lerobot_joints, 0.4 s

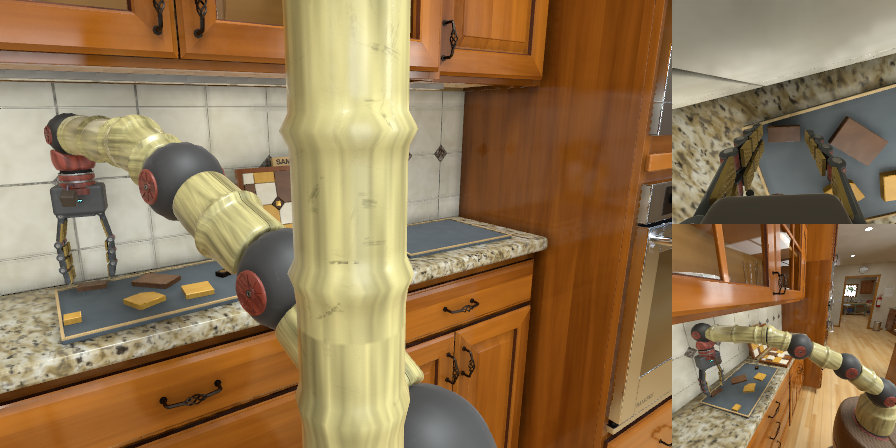R joints 3 53 2 32 0 92 28, 836 -38 51, 1 0 -100, -52 -86 -1, 64. Torso joints 28. Base. Camera -121 322 351, 61 -76 -23, -78 -63 -2
{"j1.pos": 2.8, "j2.pos": 53.3, "j3.pos": 2.0, "j4.pos": 31.9, "j5.pos": 0.2, "j6.pos": 92.1, "j7.pos": 28.3, "grip.pos": 49, "t1.pos": 28.4, "forward.pos": 0.0, "left.pos": 0.0, "turn_left.pos": 0.0}

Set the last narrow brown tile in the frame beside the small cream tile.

{"j1.pos": 2.8, "j2.pos": 52.0, "j3.pos": 3.2, "j4.pos": 33.7, "j5.pos": 0.2, "j6.pos": 90.3, "j7.pos": 28.4, "grip.pos": 49, "t1.pos": 28.4, "forward.pos": 0.0, "left.pos": 0.1, "turn_left.pos": 0.0}
